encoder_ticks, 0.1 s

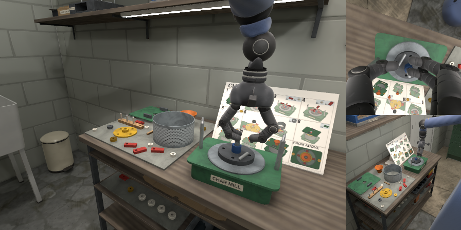R joints 113 47 -130 83 -69 18 7, 851 -509 165, 1 0 -100, -44 90 -1, 20, tips 0 -22 159, 15 21 160, -15 21 160. Torso joints 734. Base. Camera 351 -758 433, 61 71 -35, 76 -65 1
3337,2585,565,2989,1264,2248,2128,20,0,-22,159,15,21,160,-15,21,160,734,0,0,2048

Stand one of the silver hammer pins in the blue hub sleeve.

3336,2587,561,2994,1270,2246,2092,20,0,-22,159,15,21,161,-15,21,161,734,0,0,2048
